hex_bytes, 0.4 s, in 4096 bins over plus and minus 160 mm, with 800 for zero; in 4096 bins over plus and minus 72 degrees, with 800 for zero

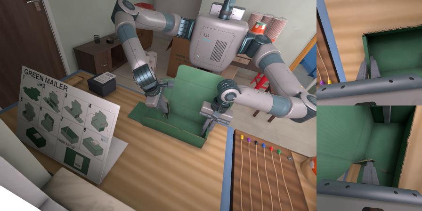R 101 515 540, 45 86 23, -23 36 -90, 0. L 302 553 445, 0 100 0, -92 0 38, 9. Base. Camera 585, 8 67 74, 99 -13 0

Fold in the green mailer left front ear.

74EBE247D62F72F827FFF7FF8077FF800800800FF0800800800
